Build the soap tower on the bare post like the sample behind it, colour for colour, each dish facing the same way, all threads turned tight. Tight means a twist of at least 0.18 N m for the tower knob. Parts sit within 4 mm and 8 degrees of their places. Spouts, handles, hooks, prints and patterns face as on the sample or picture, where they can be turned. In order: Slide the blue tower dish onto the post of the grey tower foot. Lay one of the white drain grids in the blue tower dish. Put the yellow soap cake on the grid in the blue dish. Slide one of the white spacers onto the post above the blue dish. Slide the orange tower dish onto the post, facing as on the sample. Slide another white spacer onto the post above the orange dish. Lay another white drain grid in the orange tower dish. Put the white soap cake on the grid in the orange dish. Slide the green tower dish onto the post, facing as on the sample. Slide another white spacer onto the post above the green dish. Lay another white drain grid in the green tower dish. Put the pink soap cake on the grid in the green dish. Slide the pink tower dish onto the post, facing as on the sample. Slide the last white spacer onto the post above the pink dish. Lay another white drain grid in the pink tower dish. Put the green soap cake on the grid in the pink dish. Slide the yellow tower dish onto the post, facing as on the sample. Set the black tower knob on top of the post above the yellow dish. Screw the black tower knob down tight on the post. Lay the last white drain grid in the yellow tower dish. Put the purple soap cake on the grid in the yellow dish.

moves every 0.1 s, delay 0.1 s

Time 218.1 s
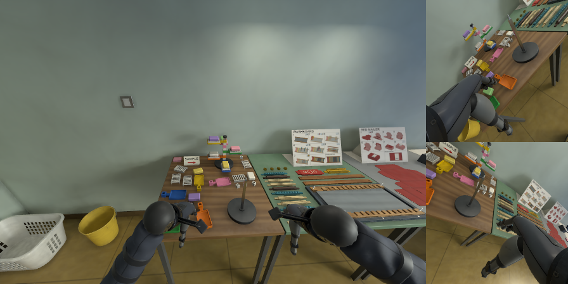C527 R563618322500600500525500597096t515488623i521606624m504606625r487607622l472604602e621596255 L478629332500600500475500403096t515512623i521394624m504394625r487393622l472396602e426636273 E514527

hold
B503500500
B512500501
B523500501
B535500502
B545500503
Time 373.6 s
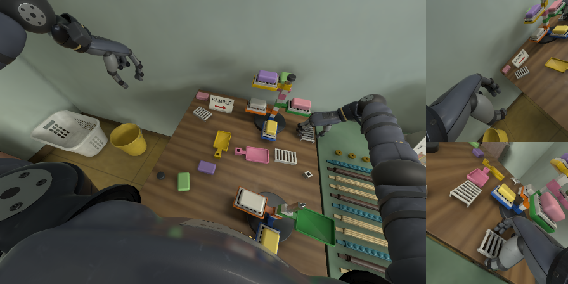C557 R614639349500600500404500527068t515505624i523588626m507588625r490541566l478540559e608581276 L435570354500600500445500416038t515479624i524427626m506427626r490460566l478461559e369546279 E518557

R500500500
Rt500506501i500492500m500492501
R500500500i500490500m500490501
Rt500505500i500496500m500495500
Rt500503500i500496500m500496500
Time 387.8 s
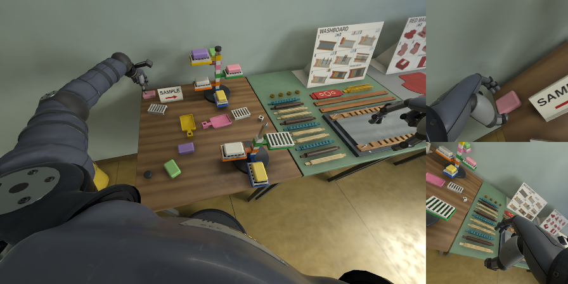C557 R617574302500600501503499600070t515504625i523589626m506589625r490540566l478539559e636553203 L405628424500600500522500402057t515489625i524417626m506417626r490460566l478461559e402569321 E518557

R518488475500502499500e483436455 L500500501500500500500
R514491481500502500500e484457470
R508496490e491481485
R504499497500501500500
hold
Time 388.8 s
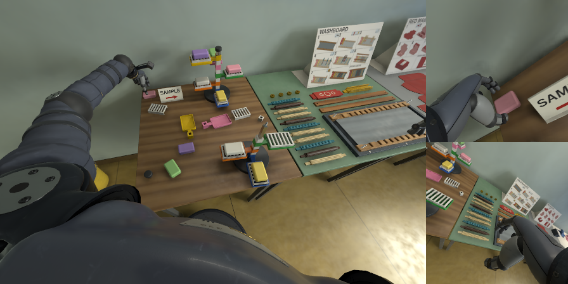C557 R625569292500600500506500600070t515504625i523589626m506589625r490540566l478539559e630534189 L406632425500600500522500402057t515489625i524417626m506417626r490460566l478461559e404572322 E518557

L500519500
L500514500
L500507500
L500502500
hold
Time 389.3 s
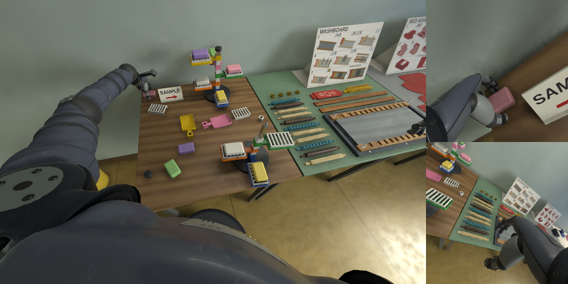C557 R625569292500600500506500600070t515504625i523589626m506589625r490540566l478539559e630534189 L406640425500600500522500402057t515489625i524417626m506417626r490460566l478461559e407574323 E518557

Lt500494500i500504500m500505500
Lt500493500i500511500m500511500
Lm500506500
Lt500496500m500506500
Li500502499m500503499
Lt501487498i499506499m500507498r500500498l501500499
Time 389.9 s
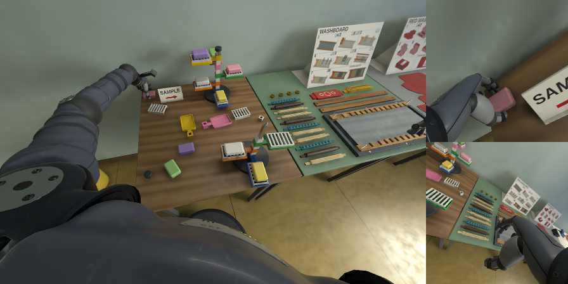C557 R625569292500600500506500600070t515504625i523589626m506589625r490540566l478539559e630534189 L406640425500600500522500402044t515485625i524426626m506426626r490460566l478461559e407574323 E518557

Lt502478496i499510498m500509497r500500497l501500497
Lt502476495i499511498m500510497
Lt501475494i499513497m499512496r500500497l501500497
Lt501476494r500500497
Lt501478495l500500498
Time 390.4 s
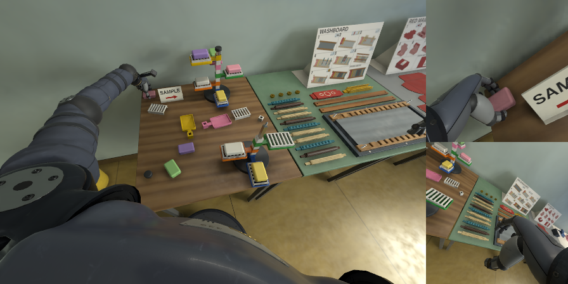C557 R625569292500600500506500600070t515504625i523589626m506589625r490540566l478539559e630534189 L405640425500600500522500402041t515482624i524427625m506427625r490460561l479461555e407574323 E518557

Lm500511497r500500497l500500498
Lt502479496i499512498l500500498
L500498500t502480496i499511498m500510497r500499497l500499498
L500488500t502481496l500499498
L501476500i499510498
L506463499500499500500t501482497m500509498r499499499l500499499
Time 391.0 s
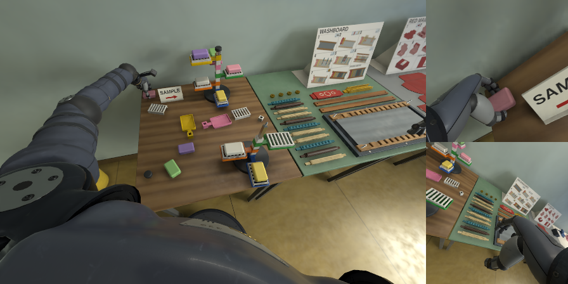C557 R625569292500600500506500600070t515504625i523589626m506589625r490540566l478539559e630534189 L405636425500600500522500402041t515483624i524427626m506427625r491459558l479460552e405572322 E518557

L513454498500498500500
L522448496500497500500t501483497r499499499l500499499e489478498
L530446494500496500500i499509498r500499499
L532444491m499508498
L531444488499499501500
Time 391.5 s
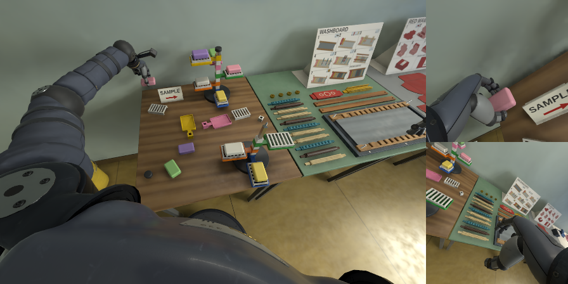C557 R625570292500600500506500600070t515504625i523589626m506589625r490540566l478539559e630534189 L416611423500600501527501404041t515483624i524427625m507427626r490458556l478458551e400563321 E518557

L527443484499502501500
L525443481499505500500
L523444476498507500500e495480499
L525447472497509501500e495481497
L531456468498509501500e497484499
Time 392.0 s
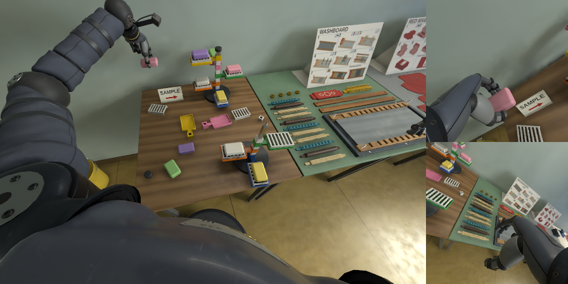C557 R625569292500600500506500600070t515504625i523589626m506589625r490540566l478539559e630534189 L430581413498600500520500402041t515483624i524427625m506427626r490458556l478458551e398553320 E518557

L540465465498508500500
L547476464498506500500
L552485464499504500500
L554493464
L555497464499502499500
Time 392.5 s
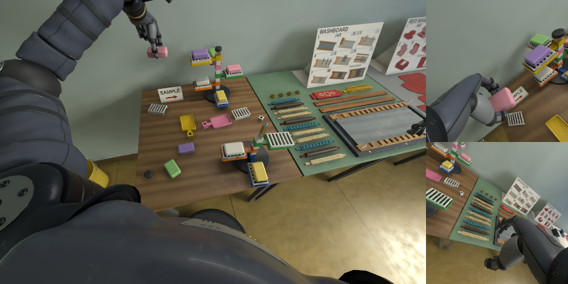C557 R625569292500600500506500600070t515504625i523589626m506589625r490540566l478539559e630534189 L453567394497600499510499400041t515483624i524427625m506427626r490458556l478458551e400550322 E518557

L556500464e522498514
L556501465e526497516
L556501465e531495517
L556501465499500499500e531485515
L556501465e530472512
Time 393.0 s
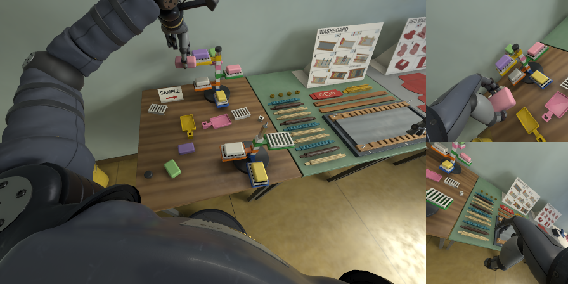C557 R625570292500600500506500600070t515504625i523589626m506589625r490540566l478539559e630534189 L482567375498600498508498400041t515483624i524427625m506427626r490458556l478458551e415547331 E518557

L555500465500500499500e533462509
L554500465e539465508
L554501465e543462504
L555501465499501499500e548466502
L554500465e551469498
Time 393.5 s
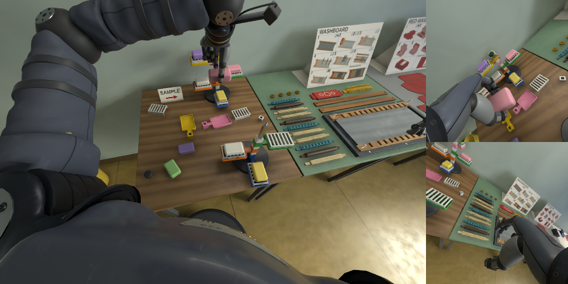C557 R625570292500600500506500600070t515504625i523589626m506589625r490540566l478539559e630534189 L515568354499600498508498400041t515483624i524427625m506427626r490458556l478458551e436527334 E518557

L554500465500500499500e555477496
L554501465500500499500e556480492
L555501465e557482488
L554503466500500499500e557489486
L553508466e557499485
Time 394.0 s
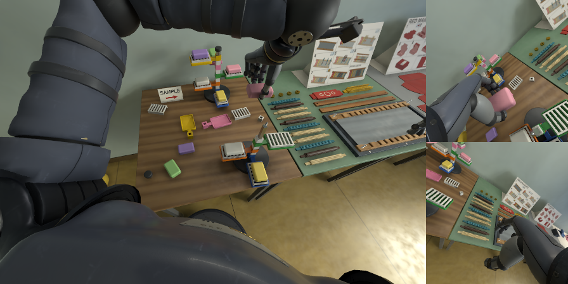C557 R625570292500600500506500600070t515504625i523589626m506589625r490540566l478539559e630534189 L541568337500600498508498400041t515483624i524427625m506427626r490458556l478458551e467517329 E518557

L551516468500499499500e555507483
L543529474501499499500e548520487
L531541482501498500500
L514552493501497500500e523535500
L502554501501497500500e510543507
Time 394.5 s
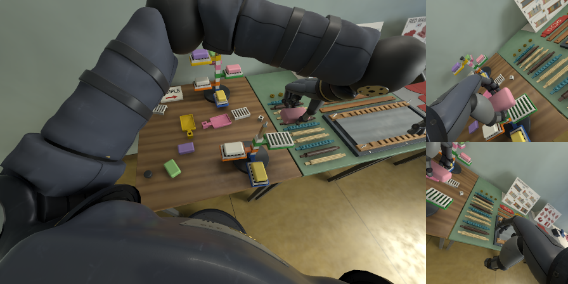C557 R625570292500600500506500600070t515504625i523589626m506589625r490540566l478539559e630534189 L563586324500600499511500401041t515483624i524427625m506427626r490458556l478458551e489528323 E518557

L497544503e502542509
L497529502e500532506
L498514501e499516503
Le500507501
hold
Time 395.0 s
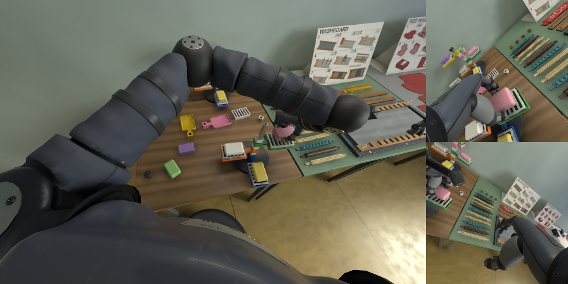C557 R625569292500600500506500600070t515504625i523589626m506589625r490540566l478539559e630534189 L563600325500600500513500401041t515483624i524427625m506427626r490458556l478458551e490542326 E518557

hold
L500503500500500501500
L501506500500500502500
L501509500499500502500
L501510500e502512500
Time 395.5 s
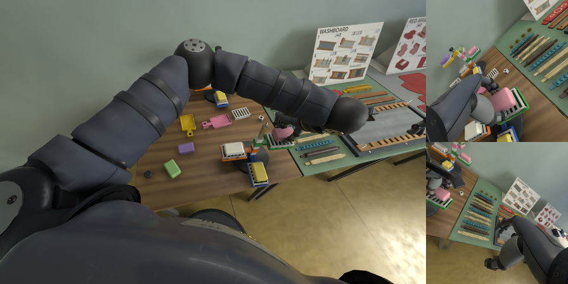C557 R625570292500600500506500600070t515504625i523589626m506589625r490540566l478539559e630534189 L563602325498600499513500401041t515483624i524427625m506427626r490458556l478458551e491544325 E518557

Re500501500 L500509500500500501500e502514501
L499508500e501512500
Lt502483497i498509499r500499500
hold
hold
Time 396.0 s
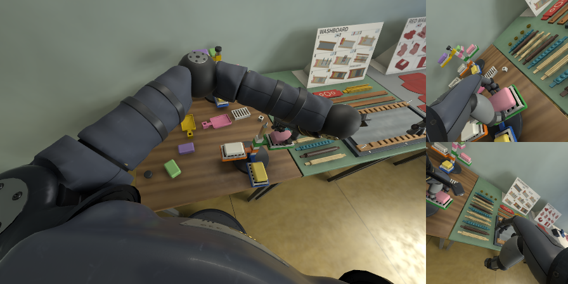C557 R625570292500600500506500600070t515504625i523589626m506589625r490540566l478539559e630534189 L563606325497600499513500401041t516483624i523427626m506427626r490457556l478458551e492548326 E518557

hold
L500501500t501488498i499507498m500506498
Lt500496500i500502500m500502500
Lt500501500i500499500m500499500
Lt500502500i500497500m500497500
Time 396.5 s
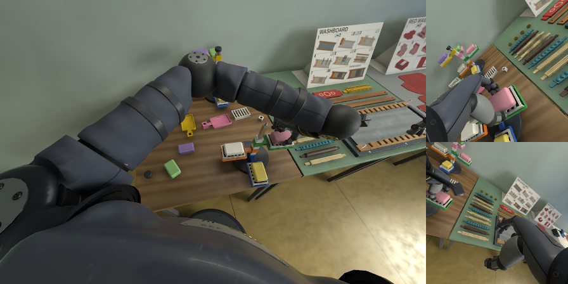C557 R625570292500600500506500600070t515504625i523589626m506589625r490540566l478539559e630534189 L563606325497600500513500401043t516485625i523426626m506426626r490457556l478458551e492548326 E518557

Lt500503500i500496500m500496500
Lt500504500i500496500m500496500
Lt500502500i500496500m500496500r500501502l500501504
Lt500499500r500502506l500501503
L500498500t500501500i500496500m500496500r500501504l501502506
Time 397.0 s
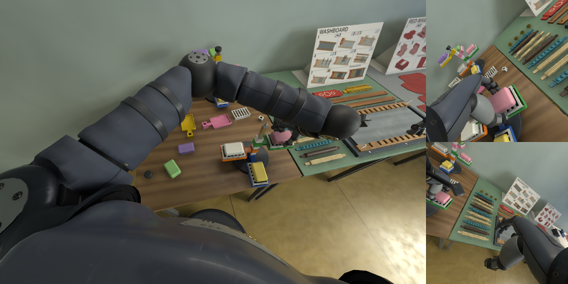C557 R625570292500600500506500600070t515504625i523589626m506589625r490540566l478539559e630534189 L563606325497600499513500401052t516487625i523420626m506420626r490459560l478459554e492549325 E518557

L500489501t499502500i500496500m500496500l500501503
L500478502500501500500t499495500i501505500m500505500r500501505l501501505
L498472508500506500500i501504500m500505500r500501505
L496471516500511500500i500505500m500506500
L493475526500517499500t500495500i500505500m500504500
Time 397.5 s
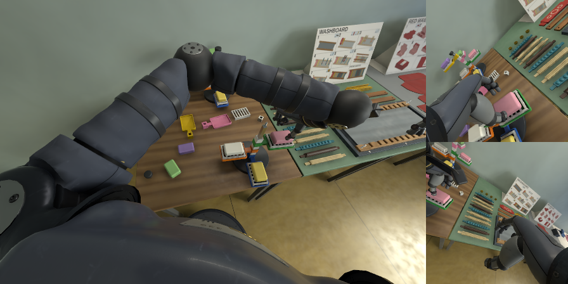C557 R625570292500600500506500600070t515504625i523589626m506589625r490540566l478539559e630534189 L562594330497600500501500400044t515483625i524423626m506424626r490460566l479461560e488543328 E518557

L491479533500523499500t500497499i500504499m500502499
L489481538500527500500t501490498i499507498m500506498r500500498l500500498
L488482539500529500500t500497499i500502499m500502499r499500500l500500499e455491514
L485487535500530499500t501493499i500504500m500504499r500500499l500500499
L482492530500530499500t500504501i500497501m500498501r500500501l500500501
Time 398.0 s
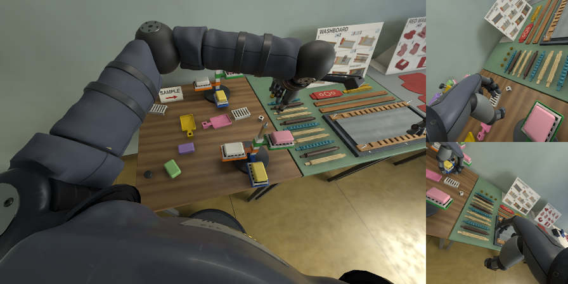C557 R625570292500600500506500600070t515504625i523589626m506589625r490540566l478539559e630534189 L557586347498600501457500410032t515476623i524429625m506429624r490460565l479461558e466538335 E518557

L479499525500530500500r500500501
L476506520500530500500
L473513514500529499500
L471518509500529499500e459518501
Re500501500 L469521506500530500500e461517499
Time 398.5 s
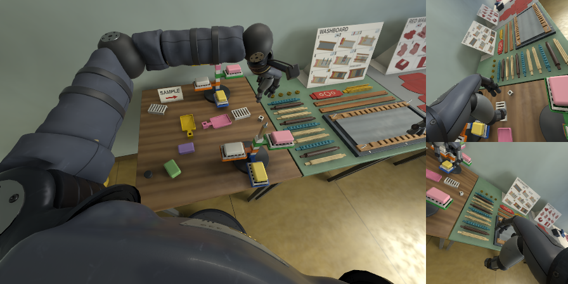C557 R625570292500600500506500600070t515504625i523589626m506589625r490540566l478539559e630534189 L544590357499600502416500446038t515479624i523427625m506427625r490460566l479461559e443547338 E518557

L468522505500530500500e464518496
L469523505499530500500
L470521506499530500500
L468523506500530500500
L468523506500530500500
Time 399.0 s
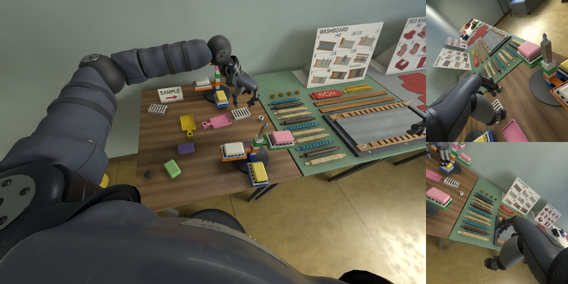C557 R625570292500600500506500600070t515504625i523589626m506589625r490540566l478539559e630534189 L527602360500600501400500497038t515479624i523427625m506427625r490460566l479461559e428557335 E518557

L469523505500530500500
L469522505500530500500
L469522506500530501500
L469522506500530501500
L469522505500531500500e507507501
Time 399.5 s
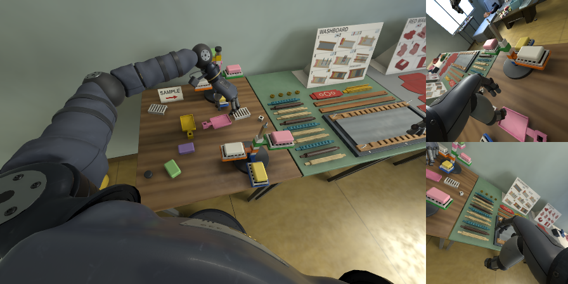C557 R625570292500600500506500600070t515504625i523589626m506589625r490540566l478539559e630534189 L510614363500600501413500550038t515479624i523427625m506427625r490460566l479461559e426566333 E518557

L469522505500530500500e507504501
L470522505500530501500
L471522505500529501500
L474519505500525501500
L479515504500520500500
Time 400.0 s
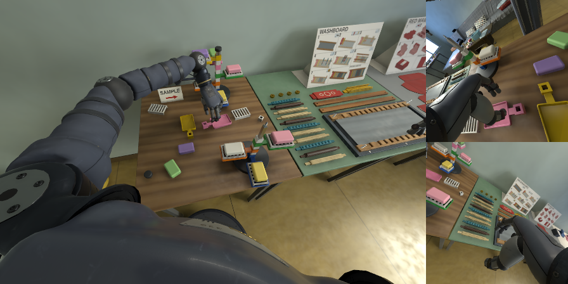C557 R625570292500600500506500600070t515504625i523589626m506589625r490540566l478539559e630534189 L495625365500600500450500587038t515479624i523427625m506427625r490460566l479461559e431568334 E518557

L485510502500515500500
L491507501500510501500
L495503501
hold
hold
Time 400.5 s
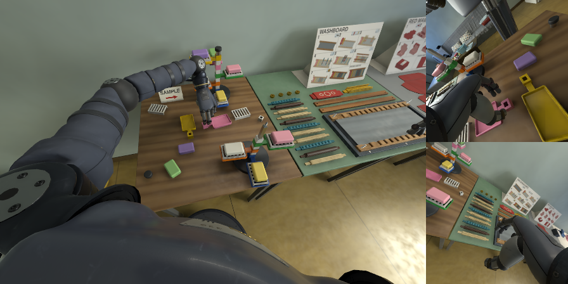C557 R625570292500600500506500600070t515504625i523589626m506589625r490540566l478539559e630534189 L490628366500600500464500593038t515479624i523427625m506427625r490460566l479461559e433569334 E518557

hold
L501508500
L501516501
L501521500500501500500
L501520501
L500518500e504504499
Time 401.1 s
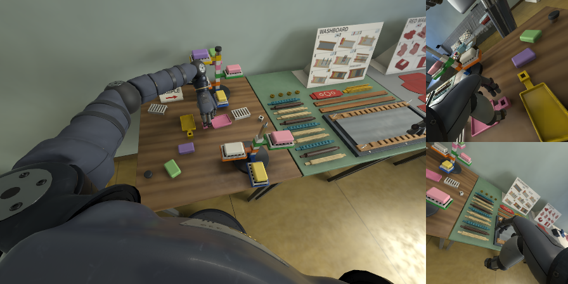C557 R625570292500600500506500600070t515504625i523589626m506589625r490540566l478539559e630534189 L490635366500600500465500594038t515479624i523426625m506427625r490460566l479461559e436573334 E518557

L500513500
L500506500
L500502500
hold
Lt500495500i500504500m500504500
Lt500488500i500512500m500512500
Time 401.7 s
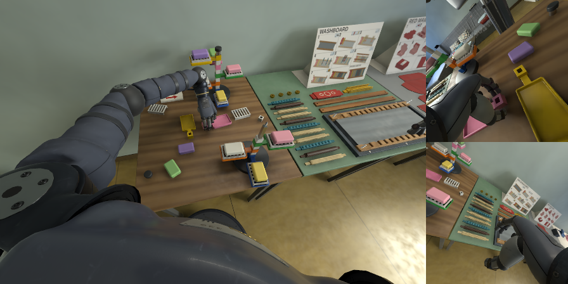C557 R625569292500600500506500600070t515504625i523589626m506589625r490540566l478539559e630534189 L490639366500600500465500594038t515479624i523427625m506427625r490460566l479461559e437573334 E518557

Lt500488500m500512500
Lt500498500i500501500m500501500
Lt501489496i499503498m500503497r500500499l500500499
Lt502477492i499508497m500508495r500500497l501500497
Lt503472489i498514495m500513494
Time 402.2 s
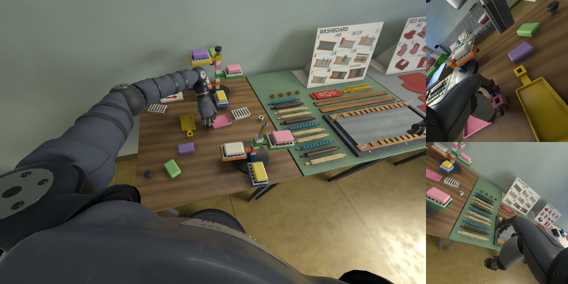C557 R625569292500600500506500600070t515504625i523589626m506589625r490540566l478539559e630534189 L490639366500600500465500594021t515470624i523434625m506434625r490460565l479461558e437573334 E518557

Lt502474490r500500497l501499497
Li498515495m499514494r500500497l501500498
Li499514496m499514495l500500498
Lt503474490r500500497l500500498
L500498500
L500489500r500499497l500499498
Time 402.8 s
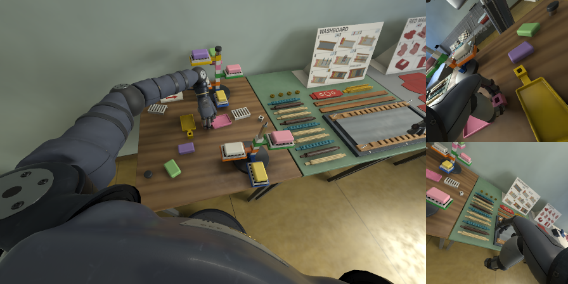C557 R625569292500600500506500600070t515504625i523589626m506589625r490540566l478539559e630534189 L490639366500600500465500594020t515470624i524435625m507435625r490460560l479460554e437573334 E518557

L501477499501499500500
L505466495501496500500
L510461490500492500500r500499499l500499498
L519460483499486499500
L527462477499480499500e480487497
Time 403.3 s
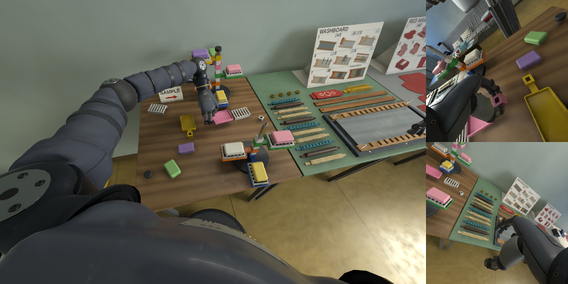C557 R625569292500600500506500600070t515504625i523589626m506589625r490540566l478539559e630534189 L495622362500600500454500589020t515470624i524435625m507435625r490459557l478459551e430568334 E518557

L533461472500475500500r500499499
L535459469500473500500
L536458467500472499500
L537458468499472499500e492481500
L537458468499472499500
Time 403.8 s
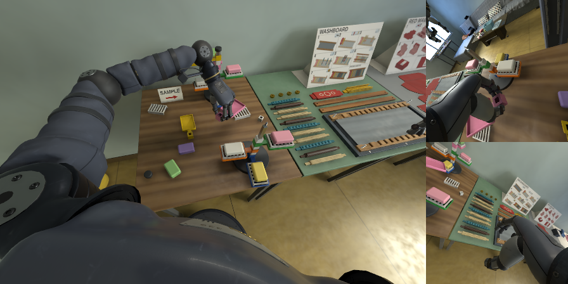C557 R625570292500600500506500600070t515504625i523589626m506589625r490540566l478539559e630534189 L514601346500600501418500557020t515470624i524435625m507435625r490458556l478459551e423560333 E518557

L537458468500472500500
L537458468500472500500
L536458469499472499500
L533461470499474499500
L530465473500476499500e525464502
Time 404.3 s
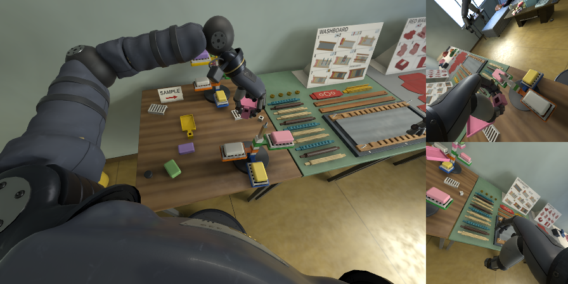C557 R625570292500600500506500600070t515504625i523589626m506589625r490540566l478539559e630534189 L531581331500600500401500515020t515470624i524435625m507435625r490458556l478459551e431544336 E518557

L525476478500481500500e522470501
L519488484499486500500e519480500
L511502491499491500500
L505512496
L501511499500499499500
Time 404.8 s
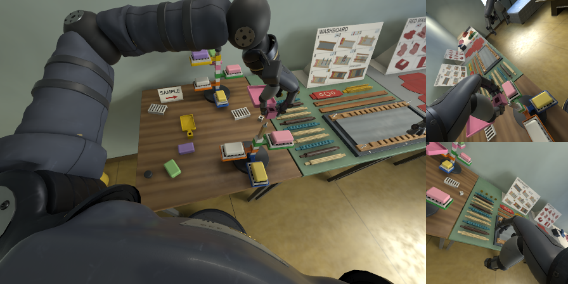C557 R625570292500600500506500600070t515504625i523589626m506589625r490540566l478539559e630534189 L541574322500600500401500488020t515470624i524435625m507435625r490458556l478459551e439536336 E518557

hold
hold
hold
L499502499503499500500
L499505499505499500500
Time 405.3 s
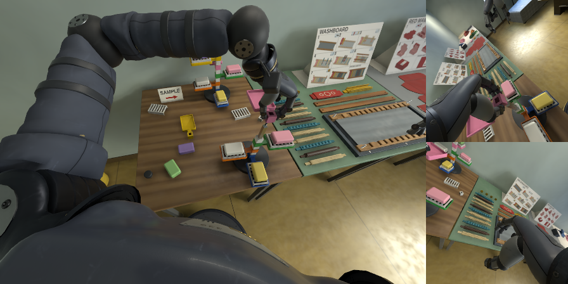C557 R625570292500600500506500600070t515504625i523589626m506589625r490540566l478539559e630534189 L542576322501600500401501488020t515470624i524435625m507435625r490458556l478459551e439536336 E518557

L499508499505499500500
L499511499503500500500
L500515500
L500518500
L499525500
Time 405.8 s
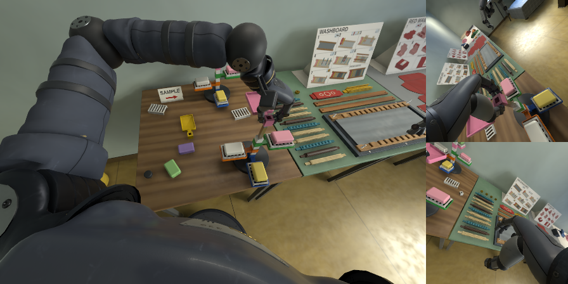C557 R625570292500600500506500600070t515504625i523589626m506589625r490540566l478539559e630534189 L541583322501600506401501487020t515470624i524435625m507435625r490458556l478459551e439539337 E518557

L499531500
L499531500
L499526500e499512501
L499519500t504474490m499515494r499499499e501506500
L499513500
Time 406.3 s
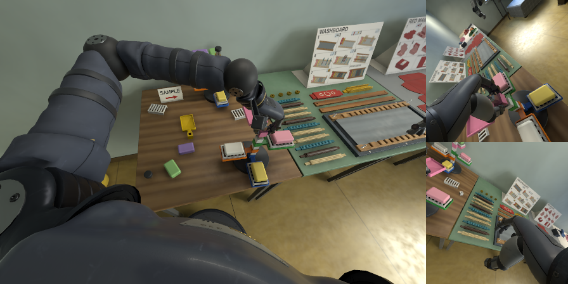C557 R625569292500600500506500600070t515504625i523589626m506589625r490540566l478539559e630534189 L541597322501600506401501487020t516470624i524435625m507434625r490458556l478459551e439546337 E518557

L499507500
hold
hold
Lt501486496i499507498m499508497
Lt500501500i500501500m500501500
Lt500502500i500499500m500499500
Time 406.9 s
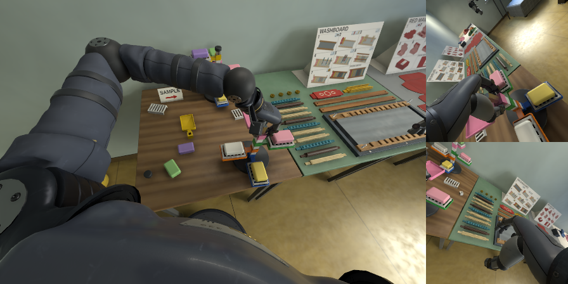C557 R625569292500600500506500600070t515504625i523589626m506589625r490540566l478539559e630534189 L541598322501600506401501487023t516471624i524433625m507433626r490457556l478459551e439547337 E518557

Lt500503500i500498500m500498500
Li500497500m500498500
Lt500502500
L500494499t500506500i500494500m500494499r500502502l500501502
L500484499i500497500r500501504l500501503
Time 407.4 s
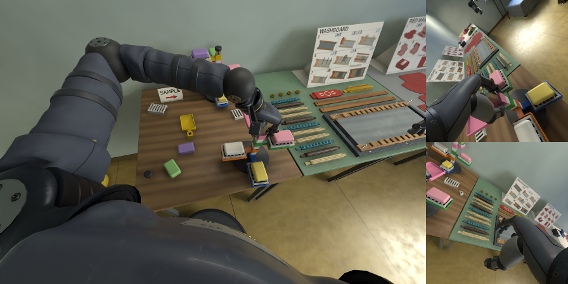C557 R625569292500600500506500600070t515504625i523589626m506589625r490540566l478539559e630534189 L541597321500600506401501487033t516476624i524428625m507428625r490458557l478459552e439546337 E518557

L499476503499498499500t499503501i499500500m499498500r501503505l501502506
L498473511497495499500i500502500m499501500r500501506
L495479523493492499500i500501500r500500504l501500502
L492490535490488498500m500501500r500499503l500500502
L490498546487484497500r500500502
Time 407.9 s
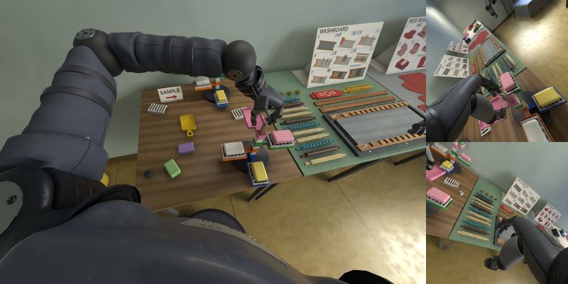C557 R625569292500600500506500600070t515504625i523589626m506589625r490540566l478539559e630534190 L539587330502600497403502475035t515478625i524429625m506428625r490459563l479460557e435543337 E518557

L488500555485481495500r500500502l500501502e481509497
L487501560484479493500r500500502l500500502
L488503560485479492500l501500502
L493511557486479491500
L501522554487479490500
